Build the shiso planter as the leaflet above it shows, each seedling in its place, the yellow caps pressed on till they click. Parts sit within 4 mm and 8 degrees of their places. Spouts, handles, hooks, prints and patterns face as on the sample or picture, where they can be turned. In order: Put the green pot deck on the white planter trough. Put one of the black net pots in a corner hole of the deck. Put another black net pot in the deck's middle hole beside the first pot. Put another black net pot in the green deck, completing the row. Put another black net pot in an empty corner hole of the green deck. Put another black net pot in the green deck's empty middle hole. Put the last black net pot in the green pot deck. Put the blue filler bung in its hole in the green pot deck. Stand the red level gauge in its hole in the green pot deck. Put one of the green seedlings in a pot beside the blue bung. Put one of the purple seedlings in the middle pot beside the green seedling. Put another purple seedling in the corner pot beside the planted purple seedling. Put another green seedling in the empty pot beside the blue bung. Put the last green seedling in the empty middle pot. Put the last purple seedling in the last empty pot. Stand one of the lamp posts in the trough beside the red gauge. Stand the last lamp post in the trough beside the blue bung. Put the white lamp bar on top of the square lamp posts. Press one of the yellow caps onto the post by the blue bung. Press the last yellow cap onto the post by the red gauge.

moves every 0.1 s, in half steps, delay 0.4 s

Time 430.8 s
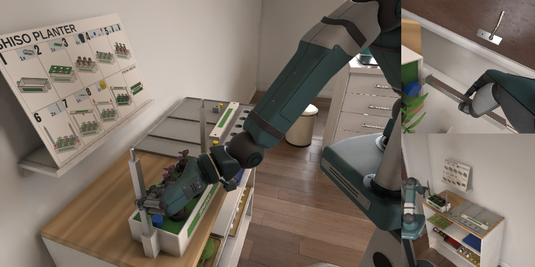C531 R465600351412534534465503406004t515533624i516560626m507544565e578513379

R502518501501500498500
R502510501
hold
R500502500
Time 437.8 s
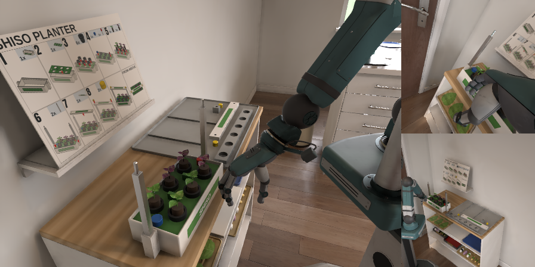C531 R521613364499599484400499497057t515511625i521583626m504583625e606496390

hold
hold
B501500499
B507500492
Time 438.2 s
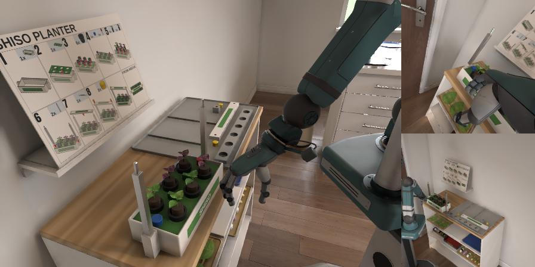C531 R521614364500599483400499499057t515511625i521583626m504583625e606496390

B518500477
B531499460
R500500506 B542498446
B550497437
R501498503 B555497432
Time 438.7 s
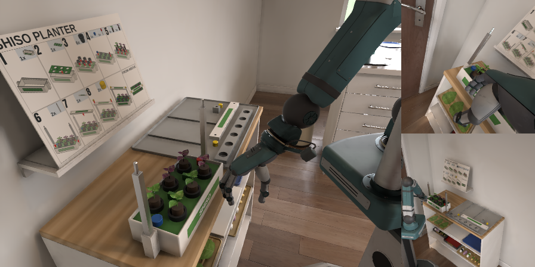C531 R521614365500599483400499499057t515511625i521583626m504583625e606496392

B556496430
B554496432
B550497439
B542498450
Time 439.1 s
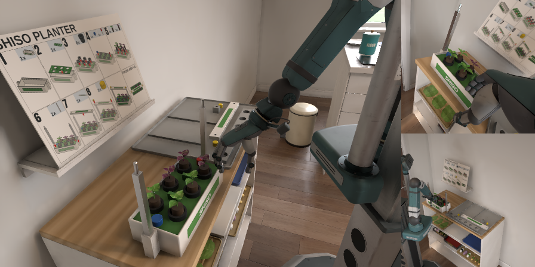C531 R517614400497599483401499514057t515511625i521583626m504583625e605496412

R501500498 B531498461
R501500496 B519499476
B509499493
R499500496 B509499503
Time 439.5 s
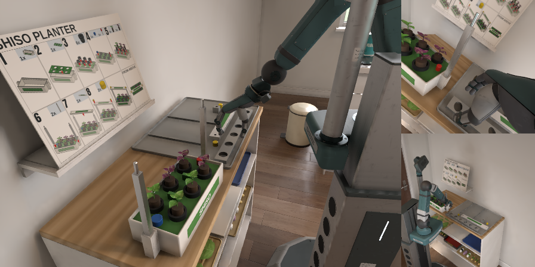C531 R522614451493599484407500536057t515511625i521583626m504583625e611496446

B519499506
R501500504 B533500508
B544500511
B553500511
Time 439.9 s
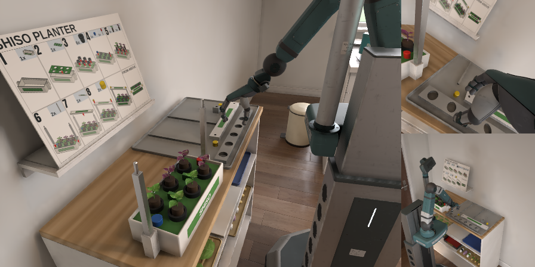C531 R525614465492599485409499541057t515511625i521583626m504583625e613496453

B559500512
B563500514
B563501514
B561501514
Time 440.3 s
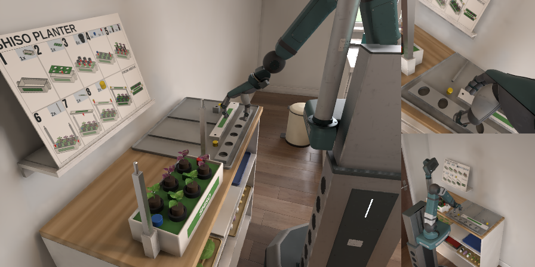C531 R527614475493599485408499540057t515511625i521583626m504583625e615496464

B556500511
B549500509
B539500509
B527500507
